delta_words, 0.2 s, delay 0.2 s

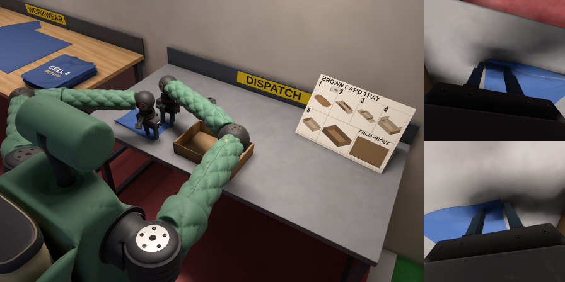R -200 1036 1331, -8 99 -8, 83 2 -56, 44. L -261 1036 1234, 5 99 9, -83 -1 55, 44. Base. Camera 1054, 1 65 76, 100 -2 0

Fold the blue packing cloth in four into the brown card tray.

R left 1 down 6 near 1 L right 1 down 4 away 1 B500500500
